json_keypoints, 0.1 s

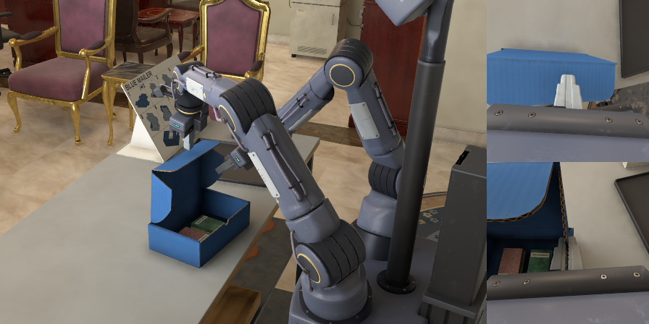R 543 -129 160, 73 8 -68, 11 -99 1, 2. L 572 -14 273, 22 -25 -94, -1 -97 25, 0. Base. Camera -312 1180 945, 46 -77 -44, -85 -52 2
{"right": {"points": [456.1, -137.7, 242.2, 542.1, -117.7, 160.2, 544.6, -139.6, 160.4]}, "left": {"points": [544.8, 15.9, 386.6, 571.6, -23.2, 275.9, 571.8, -3.8, 270.9]}, "base": [0.0, 0.0, 0.000]}

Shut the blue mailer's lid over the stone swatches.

{"right": {"points": [456.6, -137.4, 241.6, 542.9, -118.9, 159.7, 545.0, -138.8, 159.9]}, "left": {"points": [547.9, 19.3, 387.2, 574.5, -18.9, 276.1, 574.6, 0.6, 271.2]}, "base": [0.0, -0.1, 0.000]}
